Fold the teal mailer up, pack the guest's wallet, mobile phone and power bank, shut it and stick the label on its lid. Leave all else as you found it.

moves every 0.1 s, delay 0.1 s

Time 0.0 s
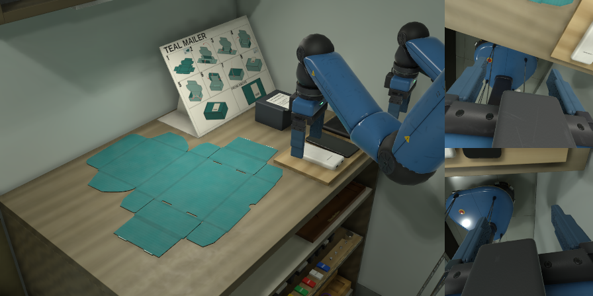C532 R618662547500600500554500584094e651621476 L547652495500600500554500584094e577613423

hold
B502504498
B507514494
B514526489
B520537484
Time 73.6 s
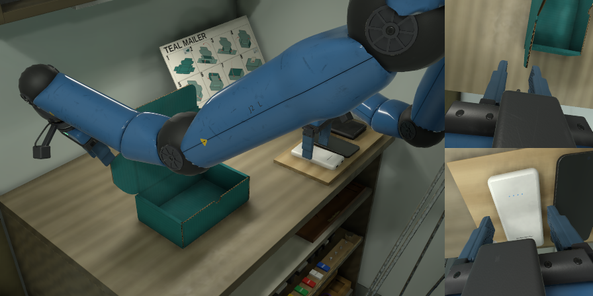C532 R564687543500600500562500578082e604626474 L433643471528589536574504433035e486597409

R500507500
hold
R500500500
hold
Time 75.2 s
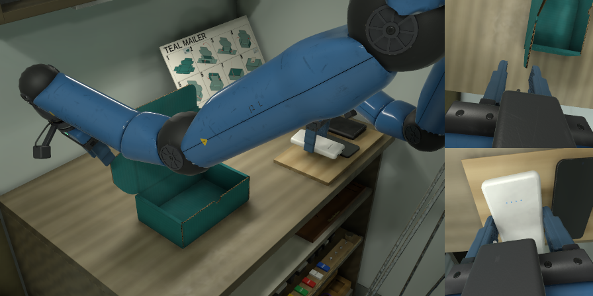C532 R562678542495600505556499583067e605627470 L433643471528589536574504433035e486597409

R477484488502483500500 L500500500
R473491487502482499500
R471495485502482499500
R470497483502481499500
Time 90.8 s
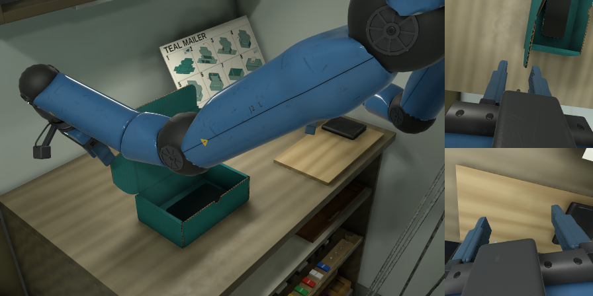C532 R565672560493600505532497595094e601623483 L433643471528589536574504433035e486597409

R543503535499517501500
R542503535499517500500
R540503533500516500500
R534502528500514500500
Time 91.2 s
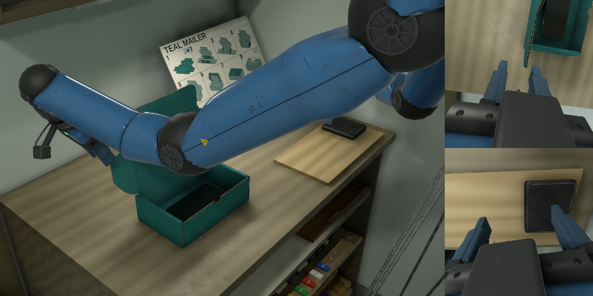C532 R584674575493600505556500583094e605620493 L433643471528589536574504433035e486597409

R525501521500510500500
R513500510500505500500
hold
hold
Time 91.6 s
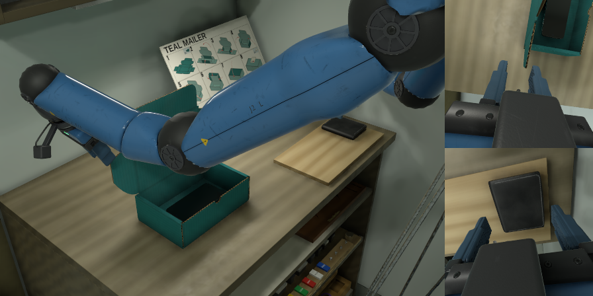C532 R593675583493600505566500575094e608617500 L434643471528589536574504433035e486597409

hold
hold
R499509499503500493500
R497518498506500487500
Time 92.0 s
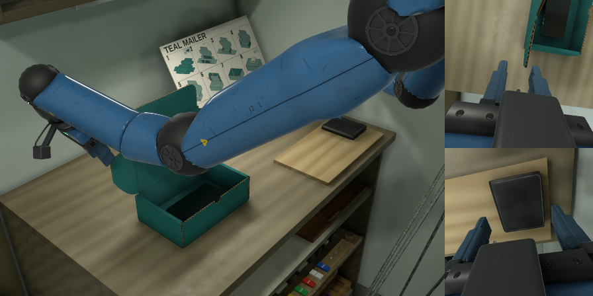C532 R593675583495600506566498575094e608617500 L433643471528589536574504433035e486597409

R497521498505500488500
R498520499504501491500
R499519499
R500516499
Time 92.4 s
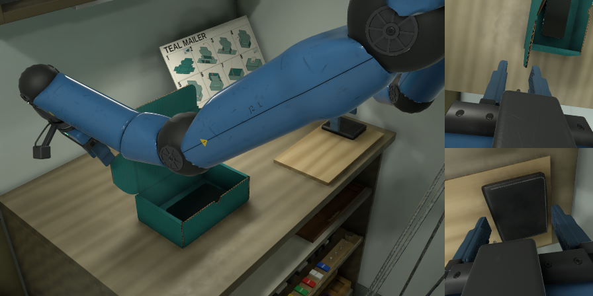C532 R592684582511599513565483574094e604618497 L433643471528589536574504433035e486597409

R503509503
R504503505
R503502504495500504500
R502505502490500508500
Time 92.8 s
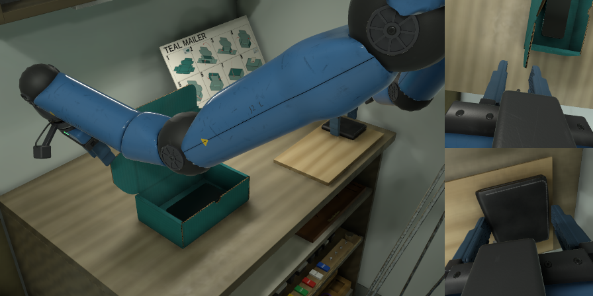C532 R593688583510599512565484574094e604617498 L434643471528589536574504433035e486597409

R502506502491500508500
R501506501494500506500
R500503500
hold
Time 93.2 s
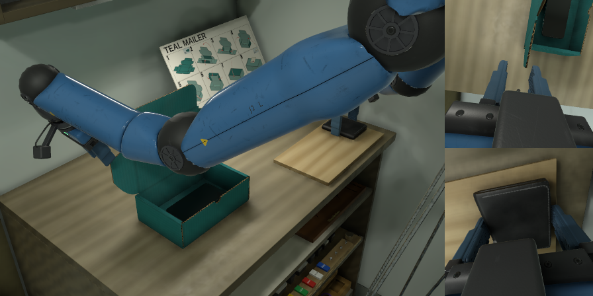C532 R593691584500600500566500575094e606612507 L433643471528589536574504433035e486597409

hold
hold
R500500499500500500460
R501500500500500500460
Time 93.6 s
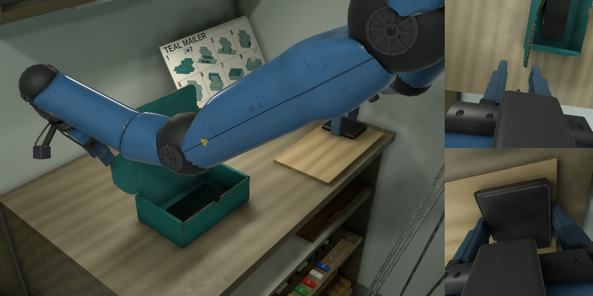C532 R593691584500600500566500575094e606612507 L433643471528589536574504433035e486597409

R501500500500500500460
hold
R500500499500500500490
R500500500500500500490
